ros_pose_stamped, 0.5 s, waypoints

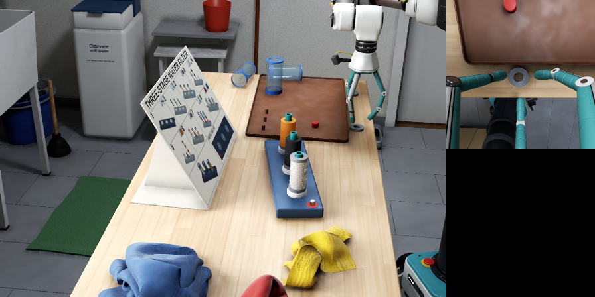R 317 -200 863, 0 0 -100, -74 -67 0, 53, tips 0 -33 199, 28 16 199, -29 17 200. Base. Camera 1021 1439 1642, -16 -88 -46, -98 18 0
pose: {position: {x: 0.3165, y: -0.2005, z: 0.8631}, orientation: {x: -0.914, y: 0.407, z: -0.001, w: 0.002}}
gripper: {position: 0.0531}
thumb: {thumb_x: 0.0000, thumb_y: -0.0331, thumb_z: 0.1994}
index: {index_x: 0.0285, index_y: 0.0163, index_z: 0.1995}
middle: {middle_x: -0.0285, middle_y: 0.0165, middle_z: 0.1997}
base: {forward: 0.0000, left: 0.0000, turn_left: 0.000}

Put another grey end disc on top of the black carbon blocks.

pose: {position: {x: 0.3193, y: -0.1979, z: 0.8317}, orientation: {x: -0.914, y: 0.407, z: -0.001, w: 0.002}}
gripper: {position: 0.0533}
index: {index_x: 0.0288, index_y: 0.0164, index_z: 0.1995}
middle: {middle_x: -0.0281, middle_y: 0.0169, middle_z: 0.1997}
base: {forward: 0.0000, left: -0.0001, turn_left: 0.000}
